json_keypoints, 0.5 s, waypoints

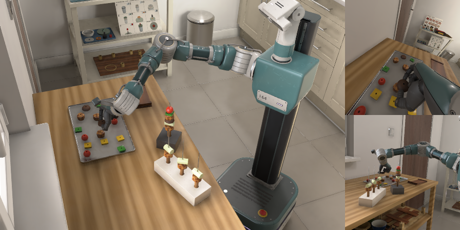R 615 -456 836, 29 -22 -93, -53 -85 3, 17, tips 17 24 107, 18 68 108, 6 44 65, -10 41 59, -22 41 53. Base. Camera 1335 469 1820, -61 -48 -63, -63 78 2
{"arm": {"points": [580.6, -429.4, 947.4, 625.2, -440.4, 835.0, 605.7, -471.3, 836.2], "thumb": [17.1, 24.4, 106.6], "index": [17.5, 68.3, 107.9], "middle": [6.2, 43.8, 65.1], "ring": [-10.1, 40.7, 58.7], "little": [-21.6, 40.8, 53.0]}, "base": [0.0, 0.0, 0.000]}

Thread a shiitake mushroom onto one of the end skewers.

{"arm": {"points": [576.6, -329.3, 1006.8, 617.9, -336.5, 893.9, 610.9, -357.1, 894.7], "thumb": [17.0, 26.3, 105.6], "index": [17.6, 64.8, 106.6], "middle": [6.2, 43.8, 65.0], "ring": [-10.1, 42.6, 57.7], "little": [-21.1, 40.9, 52.8]}}
